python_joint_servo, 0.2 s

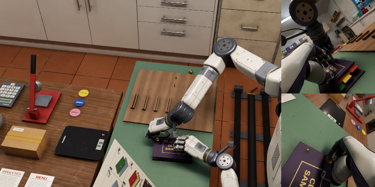R joints 82 50 -110 109 35 -56 84, 554 -206 24, 0 0 -100, 100 -1 0, 7, tips 17 30 106, 18 60 108, 6 44 73, -10 40 65, -21 39 59. L joints 17 4 -72 101 -52 -53 67, 444 -180 49, 63 -30 -71, -64 31 -70, 14, tips 15 -33 124, 21 -62 126, 4 -62 125, -12 -63 122, -28 -65 109. Torso joints 689. Base. Camera 378 761 1304, 17 -69 -71, -98 -20 -4
right.servo_j([1.425, 0.864, -1.922, 1.894, 0.614, -0.981, 1.458])
right.gripper.move(0.007)
right.move_thumb(0.017, 0.030, 0.106)
right.move_index(0.018, 0.060, 0.108)
right.move_middle(0.006, 0.044, 0.073)
right.move_ring(-0.010, 0.040, 0.065)
right.move_little(-0.021, 0.039, 0.059)
left.servo_j([0.294, 0.070, -1.257, 1.770, -0.903, -0.928, 1.177])
left.gripper.move(0.014)
left.move_thumb(0.015, -0.033, 0.124)
left.move_index(0.021, -0.062, 0.126)
left.move_middle(0.004, -0.062, 0.125)
left.move_ring(-0.012, -0.063, 0.122)
left.move_little(-0.028, -0.065, 0.109)
torso.move(0.689)
base.move(0.000, 0.000, 0.000)

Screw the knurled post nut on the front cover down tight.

right.servo_j([1.396, 0.776, -1.883, 1.878, 0.623, -1.254, 1.761])
right.gripper.move(0.000)
right.move_thumb(0.020, 0.054, 0.092)
right.move_index(0.023, 0.039, 0.092)
right.move_middle(0.006, 0.044, 0.071)
right.move_ring(-0.010, 0.040, 0.063)
right.move_little(-0.021, 0.039, 0.056)
left.servo_j([0.295, 0.072, -1.256, 1.747, -0.901, -0.923, 1.185])
left.gripper.move(0.040)
left.move_thumb(0.013, -0.008, 0.126)
left.move_index(0.021, -0.063, 0.126)
left.move_ring(-0.012, -0.064, 0.122)
torso.move(0.686)
